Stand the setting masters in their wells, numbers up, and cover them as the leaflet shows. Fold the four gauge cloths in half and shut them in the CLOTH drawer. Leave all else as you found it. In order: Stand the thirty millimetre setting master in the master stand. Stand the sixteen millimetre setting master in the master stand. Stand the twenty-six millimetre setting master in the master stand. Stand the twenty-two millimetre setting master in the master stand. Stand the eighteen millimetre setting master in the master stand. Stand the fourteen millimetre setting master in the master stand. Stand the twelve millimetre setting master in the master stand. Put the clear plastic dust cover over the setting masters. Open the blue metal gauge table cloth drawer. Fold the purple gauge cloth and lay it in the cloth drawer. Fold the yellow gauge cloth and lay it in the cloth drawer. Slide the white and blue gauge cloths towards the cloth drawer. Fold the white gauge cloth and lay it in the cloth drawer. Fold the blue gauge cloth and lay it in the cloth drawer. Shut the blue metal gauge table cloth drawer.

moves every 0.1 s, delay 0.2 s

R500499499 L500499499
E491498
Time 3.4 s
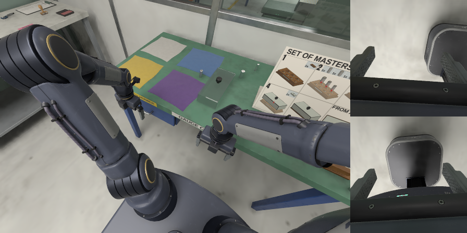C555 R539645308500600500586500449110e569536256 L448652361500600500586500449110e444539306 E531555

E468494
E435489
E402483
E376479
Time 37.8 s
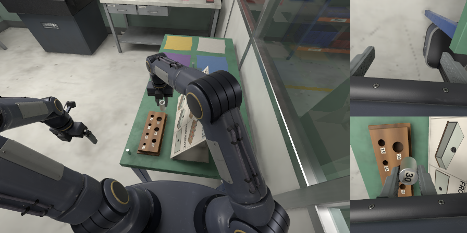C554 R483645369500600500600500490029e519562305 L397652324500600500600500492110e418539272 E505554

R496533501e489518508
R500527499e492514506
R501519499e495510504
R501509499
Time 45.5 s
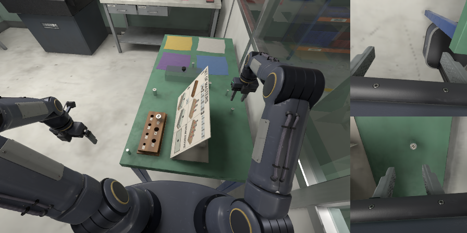C554 R586652386499600500599501489044e569563315 L397652324500600500600500492110e417539272 E505554

R502529501
R500520500
R500511498
hold
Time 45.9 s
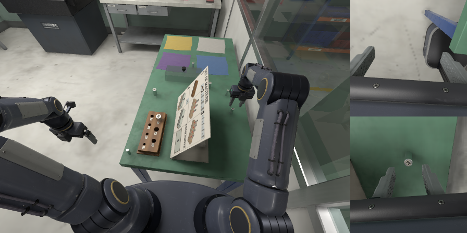C554 R587666387499600500599501489044e570570320 L397652324500600500600500492110e418539272 E505554

hold
hold
R500503500
R500507500
R500511500
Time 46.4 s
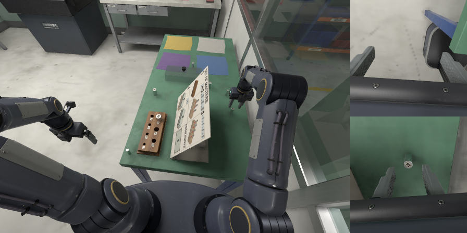C554 R587666387499600500599501489044e570570320 L397652324500600500600500492110e418539272 E505554

R500513500500500499500
R500514500
R500513500
R500511499
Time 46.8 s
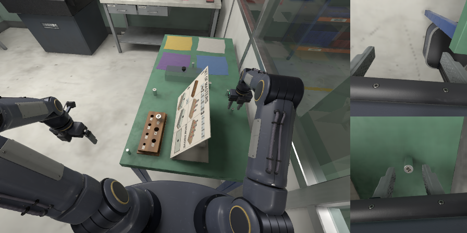C554 R587672387500600500599500489044e570573322 L397652324500600500600500492110e418539272 E505554

R500507499500499500500
hold
hold
hold
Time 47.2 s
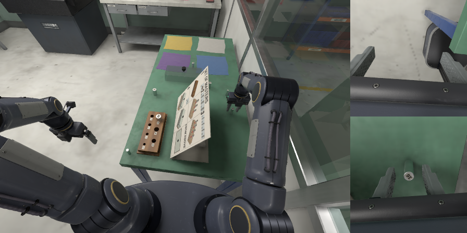C554 R587676387500600500600500490044e570575323 L397652324500600500600500492110e418539272 E505554

R501499499500500500463
hold
hold
R500500499
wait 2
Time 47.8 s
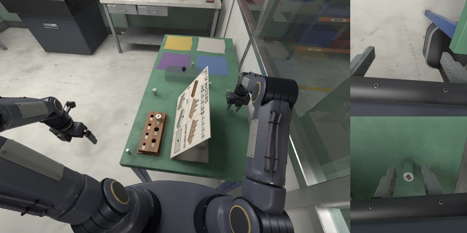C554 R587676387500600500600500490027e570576323 L397652324500600500600500492110e418539272 E505554

hold
hold
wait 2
R500489498
R500477497
